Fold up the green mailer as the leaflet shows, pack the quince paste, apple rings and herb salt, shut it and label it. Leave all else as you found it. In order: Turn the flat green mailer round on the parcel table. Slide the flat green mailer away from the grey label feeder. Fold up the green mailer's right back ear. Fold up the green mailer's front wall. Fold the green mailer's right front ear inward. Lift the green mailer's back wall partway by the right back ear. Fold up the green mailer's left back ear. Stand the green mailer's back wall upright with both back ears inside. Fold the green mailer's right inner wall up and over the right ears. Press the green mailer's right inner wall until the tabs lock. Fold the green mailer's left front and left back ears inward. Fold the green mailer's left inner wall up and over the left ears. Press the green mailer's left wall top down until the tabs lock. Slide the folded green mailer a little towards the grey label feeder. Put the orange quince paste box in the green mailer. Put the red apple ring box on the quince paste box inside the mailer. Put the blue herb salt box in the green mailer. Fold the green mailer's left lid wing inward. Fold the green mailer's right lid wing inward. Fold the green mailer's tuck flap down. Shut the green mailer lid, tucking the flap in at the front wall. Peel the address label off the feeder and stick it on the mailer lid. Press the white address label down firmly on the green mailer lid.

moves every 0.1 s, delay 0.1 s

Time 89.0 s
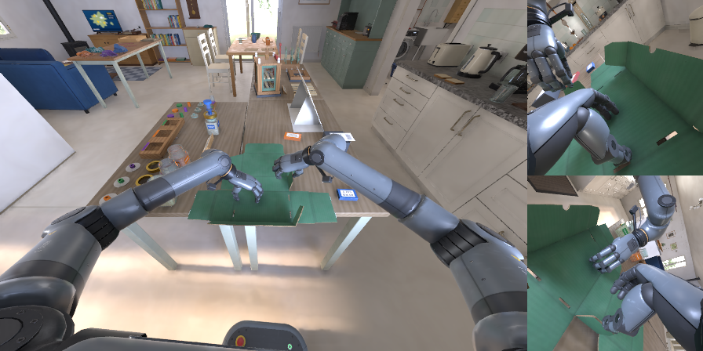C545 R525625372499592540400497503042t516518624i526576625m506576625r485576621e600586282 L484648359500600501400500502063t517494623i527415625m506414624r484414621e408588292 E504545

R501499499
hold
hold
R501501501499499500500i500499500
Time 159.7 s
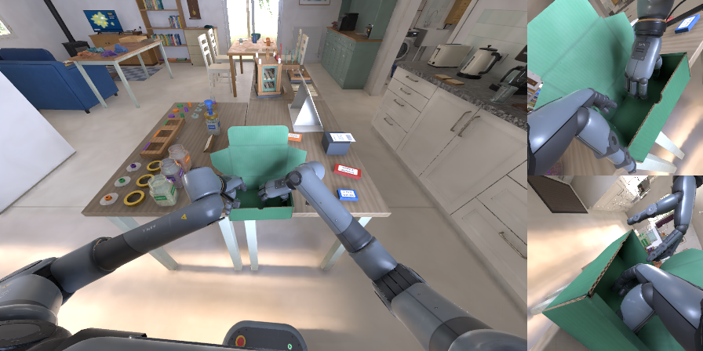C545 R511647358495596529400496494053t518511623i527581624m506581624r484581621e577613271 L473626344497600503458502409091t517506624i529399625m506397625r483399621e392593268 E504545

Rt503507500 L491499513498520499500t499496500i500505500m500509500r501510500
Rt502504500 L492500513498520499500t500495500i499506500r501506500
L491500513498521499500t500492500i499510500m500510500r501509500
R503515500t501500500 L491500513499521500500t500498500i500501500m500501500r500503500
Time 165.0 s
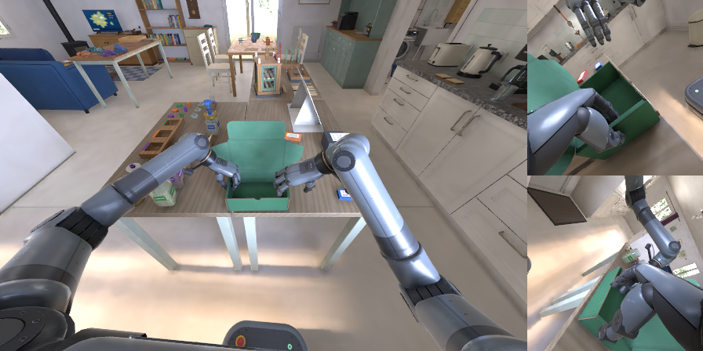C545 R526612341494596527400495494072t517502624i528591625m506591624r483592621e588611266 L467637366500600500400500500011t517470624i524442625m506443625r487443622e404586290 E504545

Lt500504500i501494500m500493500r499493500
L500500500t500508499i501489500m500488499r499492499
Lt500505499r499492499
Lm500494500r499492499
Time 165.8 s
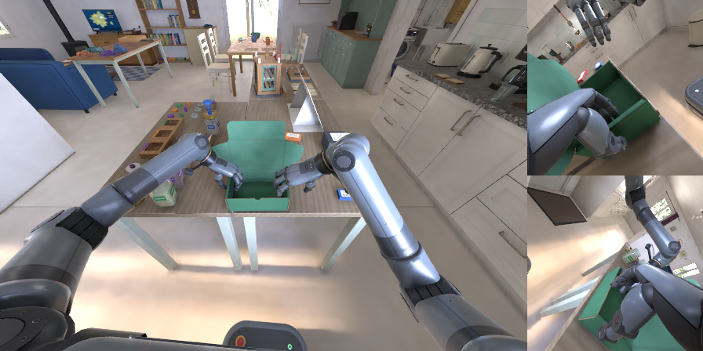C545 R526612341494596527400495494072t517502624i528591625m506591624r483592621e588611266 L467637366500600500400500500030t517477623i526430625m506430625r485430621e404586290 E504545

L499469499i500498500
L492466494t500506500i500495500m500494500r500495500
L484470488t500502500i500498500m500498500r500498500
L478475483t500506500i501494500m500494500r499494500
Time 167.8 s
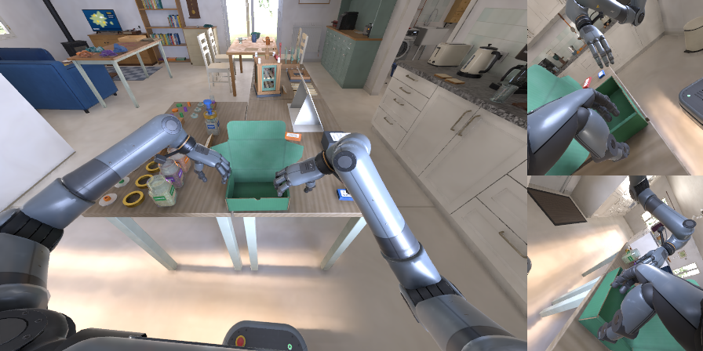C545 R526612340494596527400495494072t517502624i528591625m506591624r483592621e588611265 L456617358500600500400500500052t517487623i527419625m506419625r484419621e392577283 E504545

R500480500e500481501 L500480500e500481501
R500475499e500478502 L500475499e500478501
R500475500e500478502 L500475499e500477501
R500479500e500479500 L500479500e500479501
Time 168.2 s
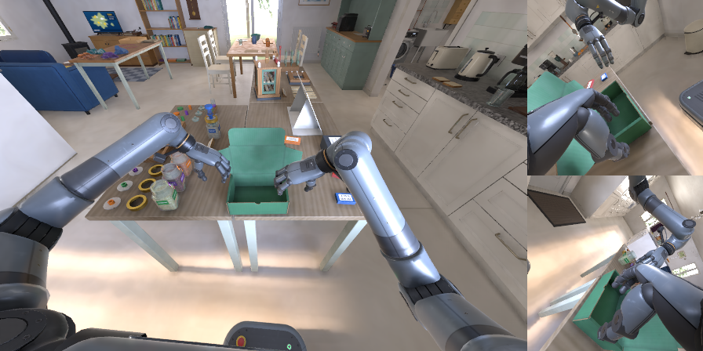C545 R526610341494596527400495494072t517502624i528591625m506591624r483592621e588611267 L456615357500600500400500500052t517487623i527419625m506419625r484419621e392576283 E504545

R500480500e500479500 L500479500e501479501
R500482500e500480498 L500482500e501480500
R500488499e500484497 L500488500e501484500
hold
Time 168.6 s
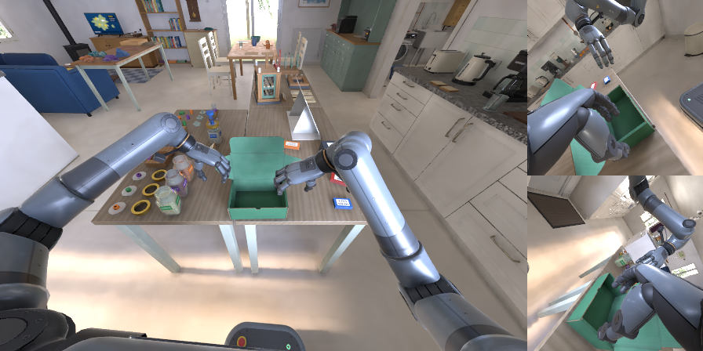C545 R526611341494596527400495494072t517502624i528591625m506591624r483592621e588611266 L456616358500600500400500500052t517487623i527419625m506419625r484419621e392576283 E504545

R500500500
hold
hold
hold
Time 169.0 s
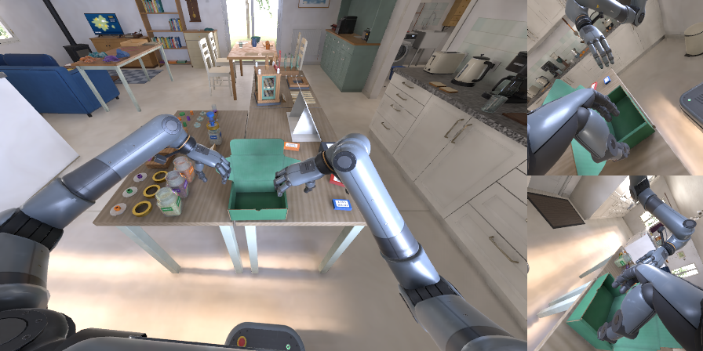C545 R526612341494596527400495494072t517502624i528591625m506591624r483592621e588611265 L456617357500600500400500500052t517487623i527419625m506419625r484419621e392577283 E504545

R522506496498513501500
R543513494496525503500 L500500499
R552516492495529504500
R553516491495530503500e507511457 L502499499
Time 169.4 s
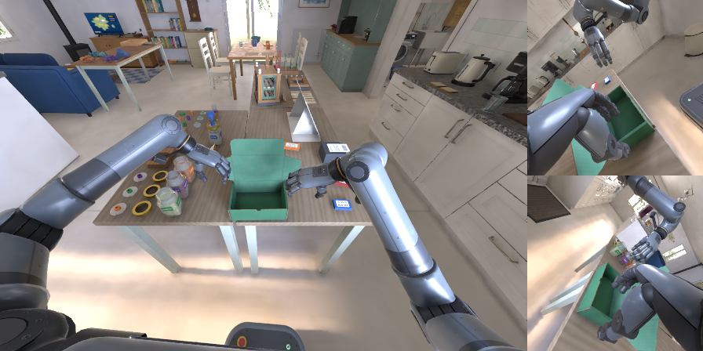C545 R538615339497597524402492518072t517502624i528591625m506591624r483592621e591614258 L456617357501600500400501500052t517487623i527419625m506419625r484419621e392576283 E504545

R552516492495530502500e502510459 L500499500
R550516493495530502500
R551516493495530503500
R552516493495529503500
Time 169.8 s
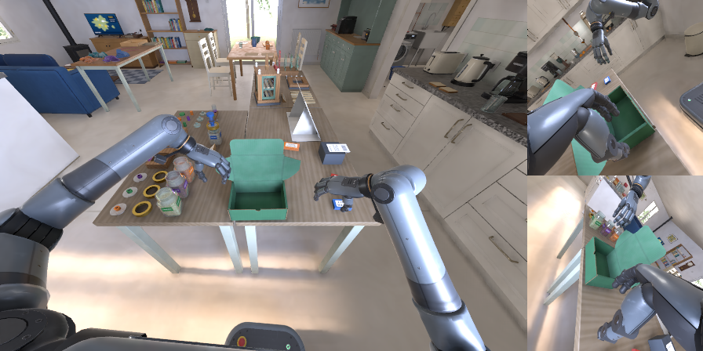C545 R563623335502599516424491564072t517502624i528591625m506591624r483592621e593618236 L456617357501600500400501500052t517487623i527419625m506419625r484419621e392577283 E504545

R551516493495529503500
R551516492495530502500e492505479
R552516493495530502500e491505483
R551516493495529503500e492503488
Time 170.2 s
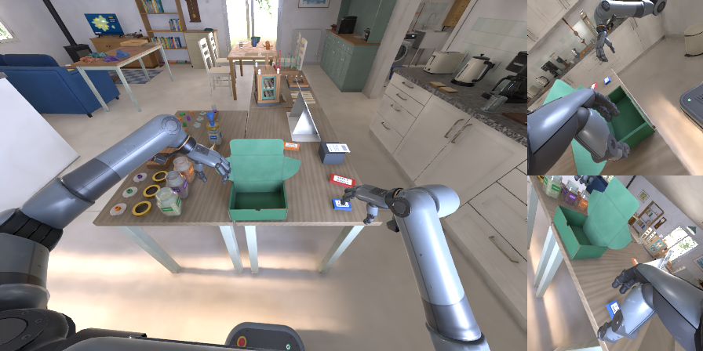C545 R585630332502600508459494591072t517502624i528591625m506591624r483592621e590620227 L456617357500600500400500500052t517487623i527419625m506419625r484419621e392576283 E504545

R552517493495529503500e493503492
R548516493495528502500
R530510495497517501500
R510503499499506500500 L500500500
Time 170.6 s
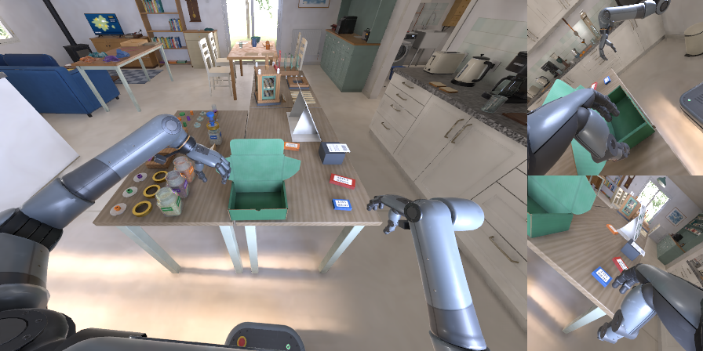C545 R603636329500600501494499600072t517502624i528591625m506591624r483592621e588621224 L456617357500600500400500500052t517487623i527419625m506419625r484419621e392576283 E504545

hold
hold
R499499500
hold
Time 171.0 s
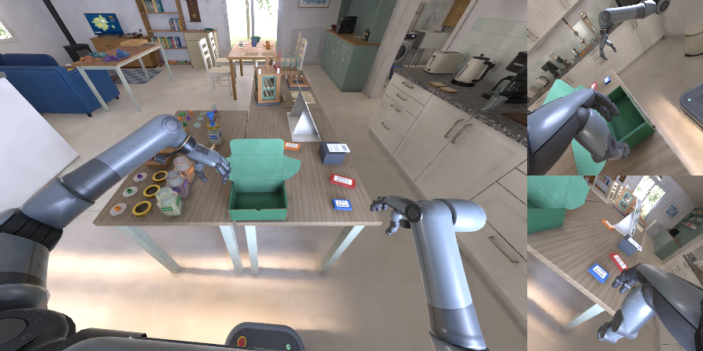C545 R604636329500600501495499600072t517502624i528591625m506591624r483592621e588621224 L456617357500600500400500500052t517487623i527419625m506419625r484419621e392576283 E504545

B503500503
R500500500 B513500514
B526501530
L498502504499500500500 B539502546
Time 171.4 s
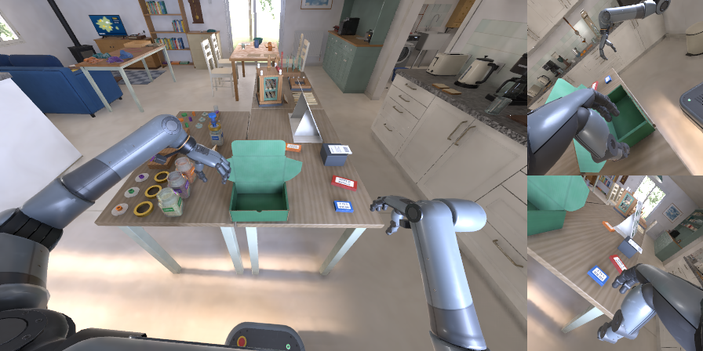C545 R604636330500600501495498600072t517502624i528591625m506591624r483592621e587621227 L456616358500600501400500500052t517487623i527419625m506419625r484419621e391577285 E504545

R497502507 B549503557
B557503563
L498501501 B562504568
B562504569
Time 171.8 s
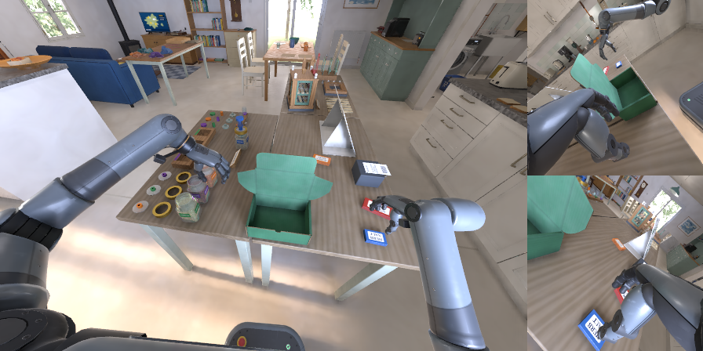C545 R604636329500600501495499600072t517502624i528591625m506591624r483592621e587621225 L456617357500600500400500500052t517487623i527419625m506419625r484419621e392576283 E504545

L499500499 B559504566
B553503558
B543503547
B532502535
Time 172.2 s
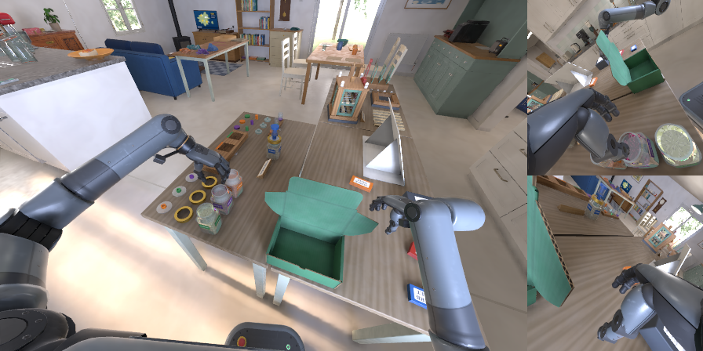C545 R604636329500600500495500600072t517502624i528591625m506591624r483592621e587621220 L456617357500600499400500500052t517487623i527419625m506419625r484419621e393576281 E504545

R501498496 L501497496 B518501519
L502497496
R502499495
R502499496 L502498497
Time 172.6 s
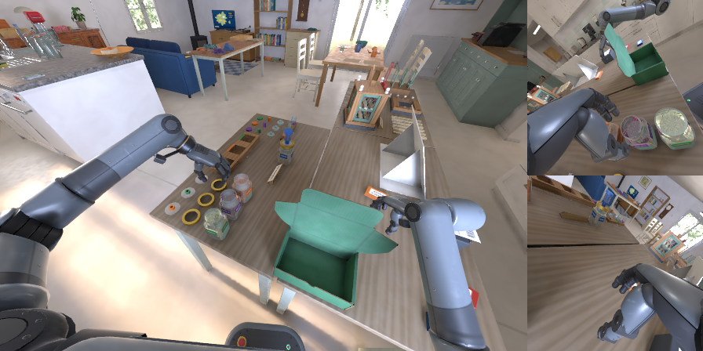C545 R604636329500600500495500600072t517502624i528591625m506591624r483592621e588621224 L456617357500600500400500500052t517487623i527419625m506419625r484419621e392576283 E504545

hold
hold
hold
hold
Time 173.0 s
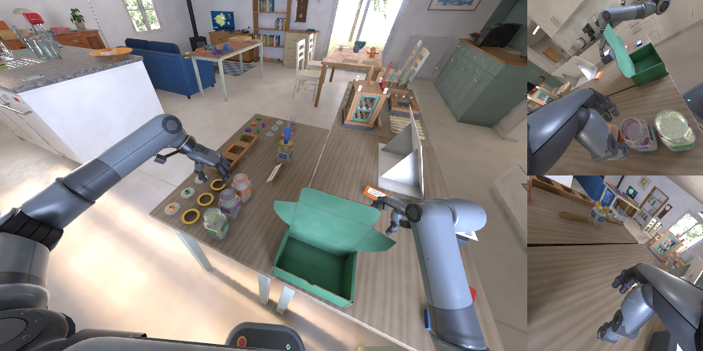C545 R604636329500600501495499600072t517502624i528591625m506591624r483592621e588621224 L456617357500600500400500500052t517487623i527419625m506419625r484419621e392576283 E504545

hold
hold
hold
E494504
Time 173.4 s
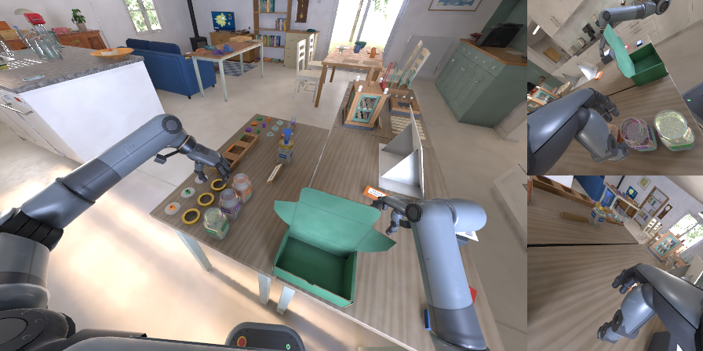C545 R604636329500600501495499600072t517502624i528591625m506591624r483592621e587621225 L456617357500600500400500500052t517487623i527419625m506419625r484419621e392577283 E504545

E473519
E444541
E418560
E409567
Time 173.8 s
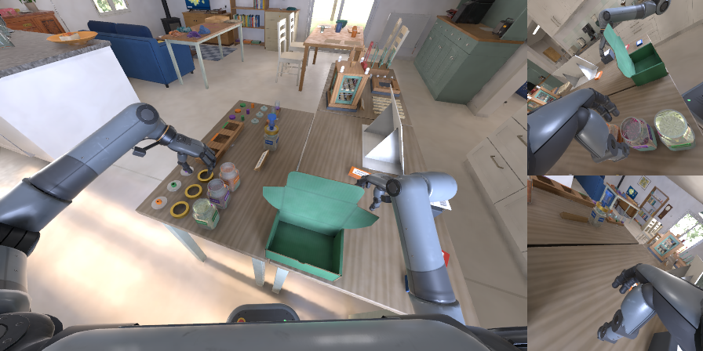C551 R590634343500600501482499598072t517502624i528591625m506591624r483592621e587619237 L439615351500600500401500487052t517487623i527419625m506419625r484419621e386574269 E496551

E422557
hold
hold
hold
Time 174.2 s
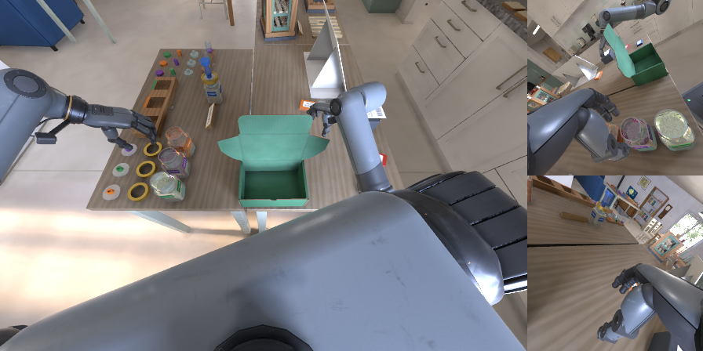C564 R550630368500600500452499588072t517502624i528591625m506591624r483592621e581615267 L405610329500600500410500457052t517487623i527419625m506419625r484419621e379570234 E478564

hold
hold
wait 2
Re505498500
Re522489500
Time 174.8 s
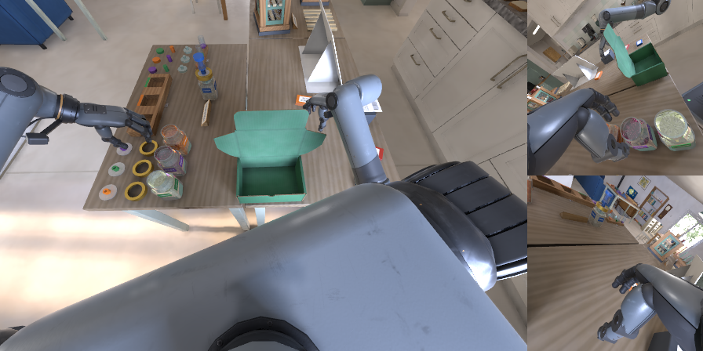C564 R549630368499600500452499588072t517502624i528591625m506591624r483592621e580615267 L404610329500600500410500456052t517487623i527419625m506419625r484419621e379570234 E478565

Re536480501
R501499501e541474503
Re539471504
Re536468505
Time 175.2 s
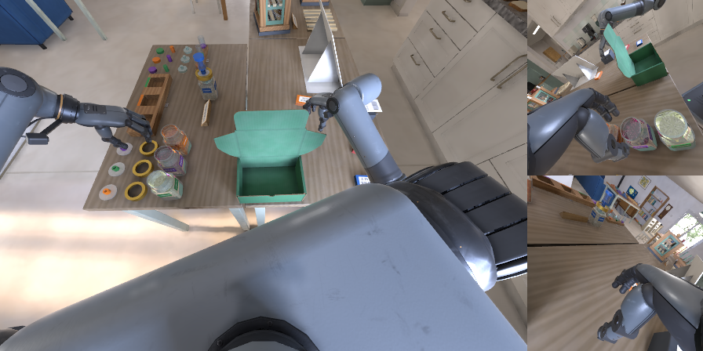C564 R549629369500600500452500588072t517502624i528591625m506591624r483592621e597604269 L404610329500600500410500456052t517487623i527419625m506419625r484419621e379570234 E478565

Re534466506
Re531463507
R500499500e527461509
R500499500501500500500e524459510
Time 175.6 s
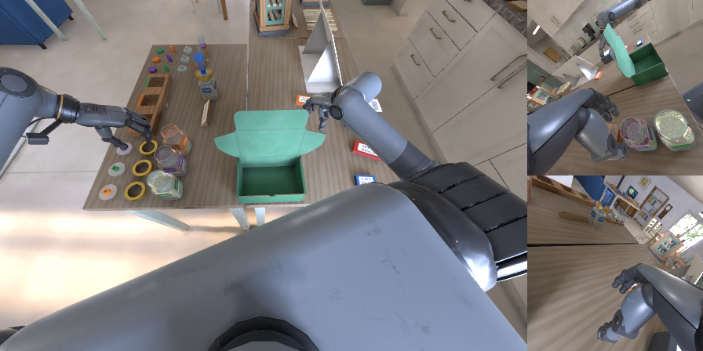C564 R549630368500600500452500588072t517502624i528591625m506591624r483592621e611588272 L404610329500600500410500456052t517487623i527419625m506419625r484419621e379570234 E478565

Re520458512
R499500500e516458513
Re512459513
Re509458513
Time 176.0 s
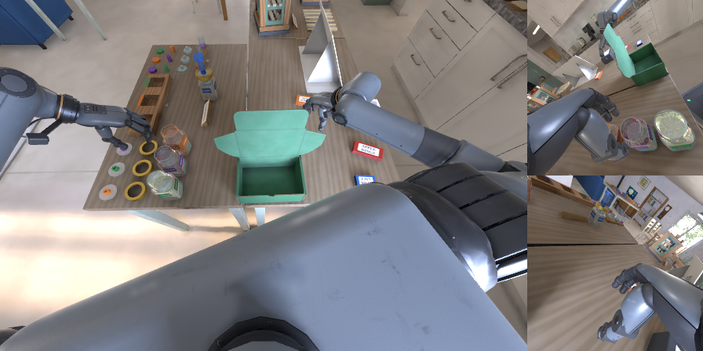C564 R549630368500600501452500588072t517502624i528591625m506591624r483592621e617574276 L404610329500600500410500456052t517487623i527419625m506419625r484419621e379570234 E478565

R500499500e505457515
Re502460514
Re499462514
hold
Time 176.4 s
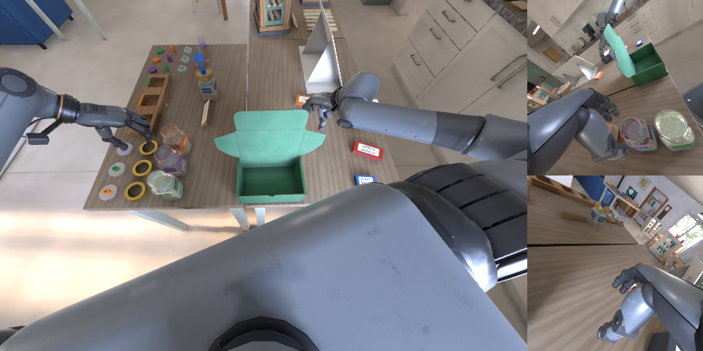C564 R549630368500600500452500588072t517502624i528591625m506591624r483592621e619552284 L404610329500600500410500456052t517487623i527419625m506419625r484419621e379570234 E478565

Re499490505
hold
R500500500
hold
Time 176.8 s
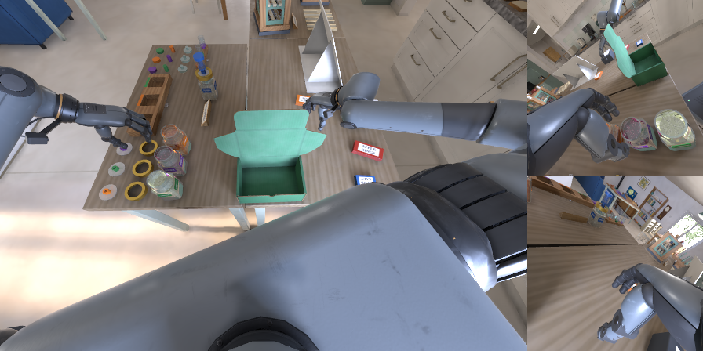C564 R549629368500600500452500588072t517502624i528591625m506591624r483592621e619550285 L404610329500600500410500456052t517487623i527419625m506419625r484419621e379570234 E478565

R500500504500501500500t500499500i500499500
R502501524500507500500t500501500
R504502545500515500500r500499500
R503506555500519500500t500503500i500498500m500499500
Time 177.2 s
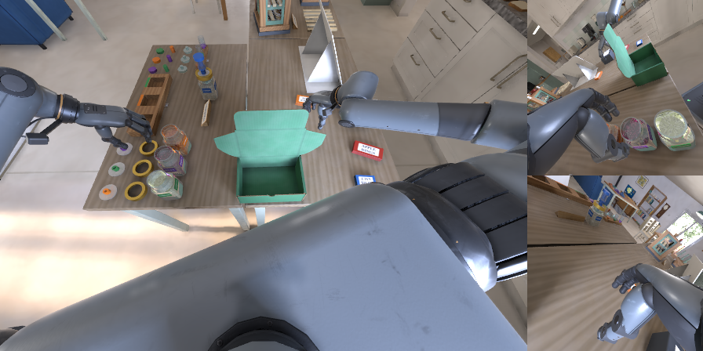C564 R550630376500600500459500591072t517502624i528591625m506591624r483592621e616558289 L404610329500600500410500456052t517487623i527419625m506419625r484419621e379570234 E478565

R502510555500519500500t500501500i500499500
R502511554500519500500t500502500i500498500
R503511554500520500500t500499500i500500501r500499500
R504511554501520499500t500500499i500501500
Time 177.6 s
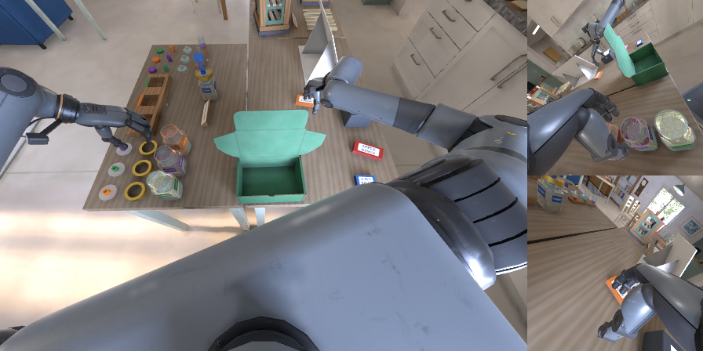C564 R551633396499600499483500598069t517504624i527589625m506590624r483591621e607572298 L404610329500600500410500456052t517487623i527419625m506419625r484419621e379570233 E478565

R505511555501520499500t500499500i500501500
R505510555501520499500t500504500i500497500m500499500
R505509551501518499500t500501500i500499500
R503505531501512500500
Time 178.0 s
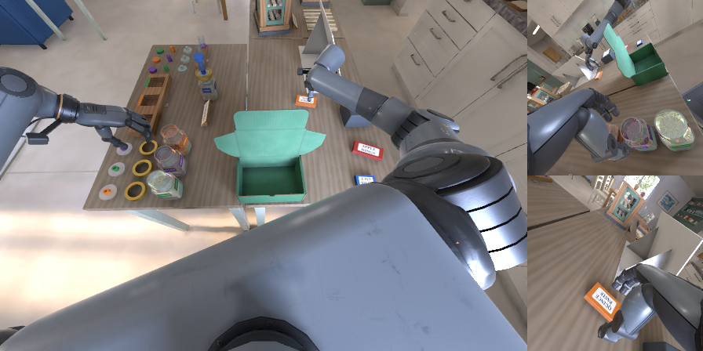C564 R553638423500600499515501599067t517505624i527588625m506590624r484590621e582581317 L404610329500600500410500456052t517487623i527419625m506419625r484419621e379570233 E478565

R501501510i500501500
R502500500501501499500t500499500
R502499499
R501502500t500497500i500503500m500502500r500502500
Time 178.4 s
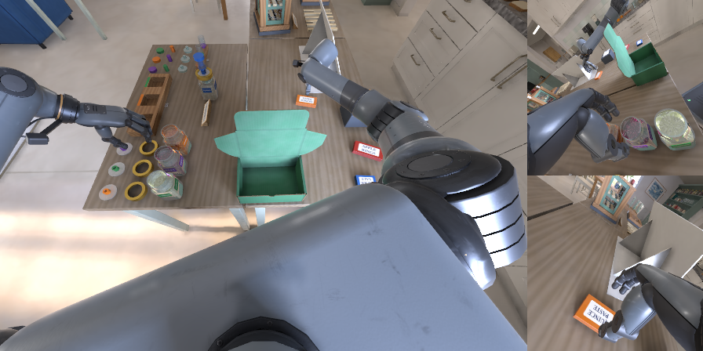C564 R554639428500600500522500597068t517505623i527589625m506590624r484590621e579581319 L404610329500600500410500456052t517487623i527419625m506419625r484419621e379570234 E478565

R500515502t500495500i500505500m500505500r500504500
R499529503t500497500i500502500m500503500r500502500
R499532502t500496500i500503500m500503500r500503500
R500529501t500499500i500501500m500501500r500501500
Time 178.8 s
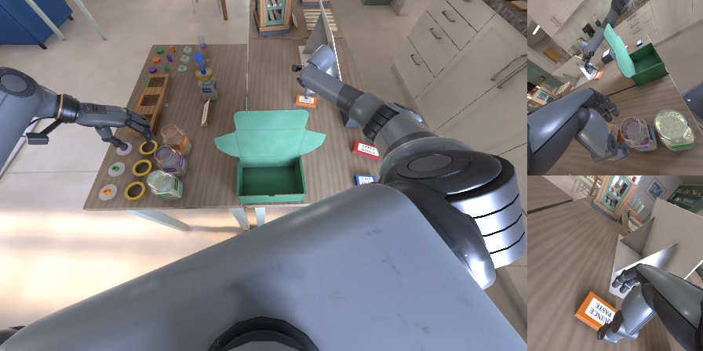C564 R554647429500600500522500597075t517501624i528593625m506593624r483593621e574584319 L404610329500600500410500456052t517487623i527419625m506419625r484419621e379570234 E478565

R501524500m500500501
R501519500t500503500i500499500m500497500r500498500
R500514500t500502500i500501500m500499500r500497500
R499511499t500506501i500498500m500498500
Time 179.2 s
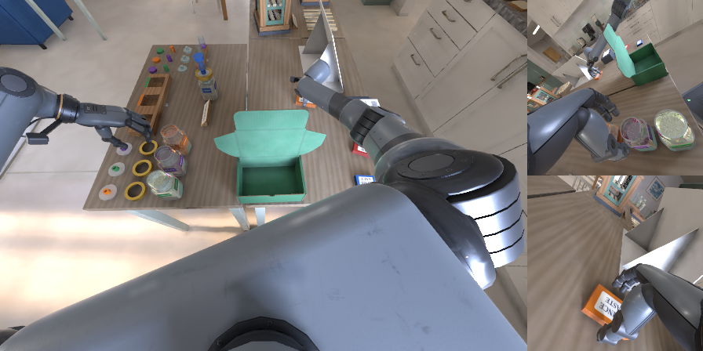C564 R554656429500600500523500597077t517500624i528593625m506593625r483594621e570586319 L404610329500600500410500456052t517487623i527419625m506419625r484419621e379570234 E478565

R500506499t500502500i500497500
Rt500503500i500499500m500499500
R500500500t500507500i500498500m500498500
Ri500498500m500497500r500495500
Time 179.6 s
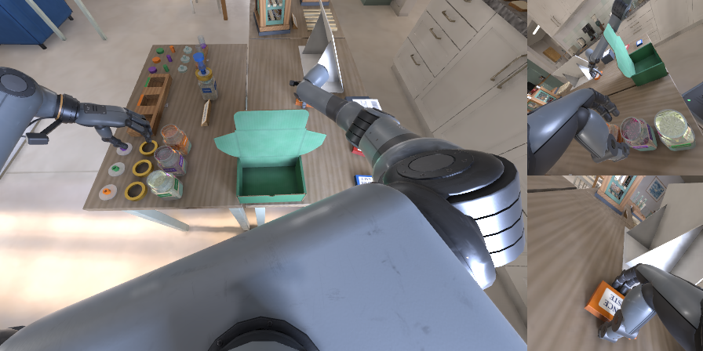C564 R554659429500600500522500597071t517504624i528592625m506591625r483591621e568587319 L404610329500600500410500456052t517487623i527419625m506419625r484419621e379570234 E478565

Rt500508500i500495500m500496500
Rt501508499i500495500m500495499r501494500
Rt501508499i500495500m500495499r500495500
Rt500508500i500494500m500494500r500495500
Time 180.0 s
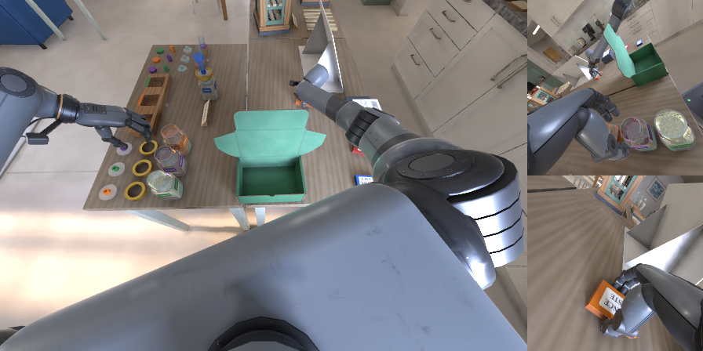C564 R554659429500600500522500597056t517514624i527587625m506586624r484585621e568587320 L404610329500600500410500456052t517487623i527419625m506419625r484419621e379570234 E478565

Rt500507499i500494499m500494500r501494500
R500498500t500507499i500494499r500499500
R500491500t500509499i500494500m500495500r500499499
R500481500t500510499m500495500
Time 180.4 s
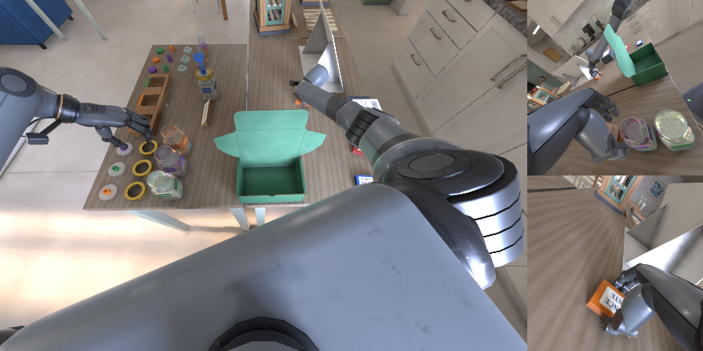C564 R554659429500600500522500597051t517515623i527583624m506583624r484582622e568587319 L404610329500600500410500456052t517487623i527419625m506419625r484419621e379570234 E478565

R501467500e520489500
R501459500r500499500
R501470500
hold
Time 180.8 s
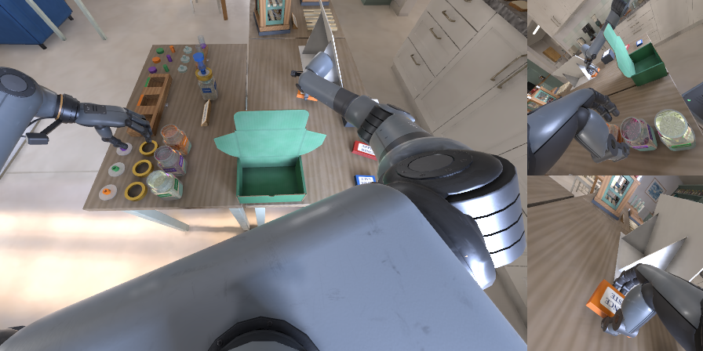C564 R554645429500600500522500597051t517515623i527583625m506582625r484583621e576582319 L404610329500600500410500456052t517487623i527419625m506419625r484419621e379570234 E478565

R499499500
hold
hold
hold
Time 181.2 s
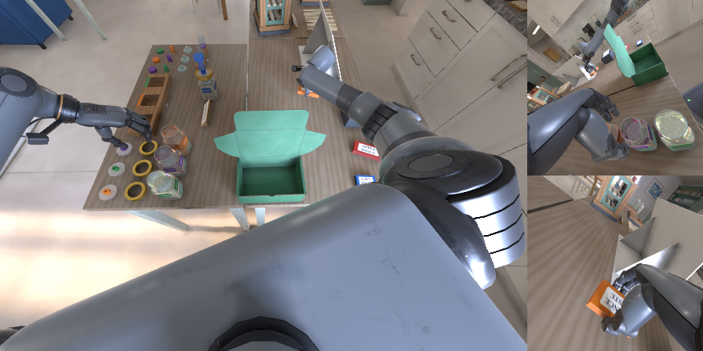C564 R554644429500600500522500597051t517515623i527583625m506582625r484583621e576582319 L404610329500600500410500456052t517487623i527419625m506419625r484419621e379570233 E478565

R501481490 L497500491
R501464480 L493500484
R503464467 L492499480
R503474457 L493499479
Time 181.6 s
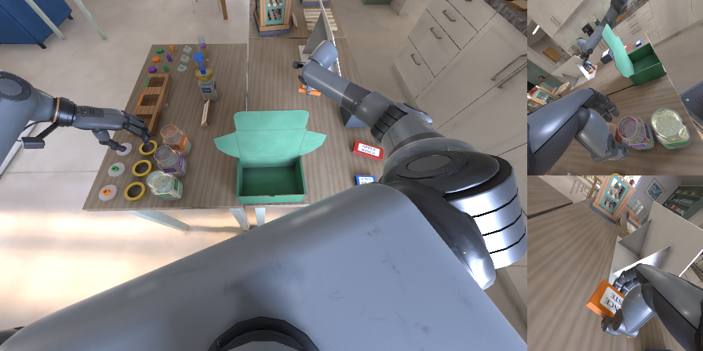C564 R554637425500600500522500597051t517515623i527583625m506582625r484583621e583581316 L403610325500600500410500456052t517487623i527419625m506419625r484419621e378569230 E478565

R503481453e540491473 L493500480
R502483453e537487473 L492500481
R502484453e533485473 L492500482
R502484456t502510499e528485475 L492500483
